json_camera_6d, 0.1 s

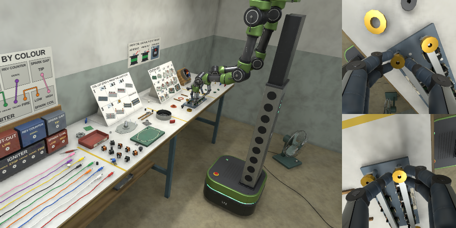R 307 -191 2353, -8 90 44, 79 32 -53, 18, tips 0 -19 146, 12 17 146, -12 16 147. L 190 -112 2171, -8 90 43, -38 -43 82, 18, tips 0 18 146, 12 -18 147, -12 -17 147. Base. Camera 914, 9 -89 -45
{"right": {"position": [0.307, -0.191, 2.353], "rotation": [0.614, -0.304, 0.728, 0.785, 0.324, -0.527], "gripper": 0.018, "thumb": [0.000, -0.019, 0.146], "index": [0.012, 0.017, 0.146], "middle": [-0.012, 0.016, 0.147]}, "left": {"position": [0.190, -0.112, 2.171], "rotation": [-0.923, 0.095, -0.374, -0.377, -0.432, 0.819], "gripper": 0.018, "thumb": [0.000, 0.018, 0.146], "index": [0.012, -0.018, 0.147], "middle": [-0.012, -0.017, 0.147]}, "base": [0.000, 0.000, 0.000]}

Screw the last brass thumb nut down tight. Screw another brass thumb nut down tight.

{"right": {"position": [0.307, -0.192, 2.354], "rotation": [0.942, -0.075, 0.327, 0.325, 0.444, -0.835], "gripper": 0.002, "thumb": [0.000, -0.009, 0.142], "index": [0.012, 0.012, 0.145], "middle": [-0.012, 0.009, 0.145]}, "left": {"position": [0.191, -0.113, 2.173], "rotation": [-0.979, -0.159, 0.125, 0.182, -0.421, 0.888], "gripper": 0.002, "thumb": [0.000, 0.009, 0.142], "index": [0.012, -0.010, 0.144], "middle": [-0.012, -0.009, 0.144]}, "base": [0.000, 0.000, 0.000]}
